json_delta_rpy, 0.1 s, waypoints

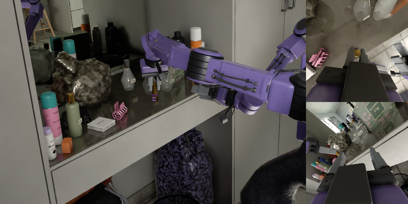R 642 -89 159, 98 18 3, 16 -79 -59, 78. L 736 61 215, 33 -29 -90, -66 -75 0, 19. Camera -332 1196 786, 64 -67 -38, -74 -67 -7

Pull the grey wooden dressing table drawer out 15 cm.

{"right": {"position": {"x": -16.3, "y": -35.4, "z": -40.5}, "rotation": {"roll": 12.6, "pitch": -3.3, "yaw": -0.4}, "grip": 0.92}, "left": {"position": {"x": 0.0, "y": 0.3, "z": -0.2}, "rotation": {"roll": 0.2, "pitch": 0.0, "yaw": 0.3}, "grip": 0.00}}
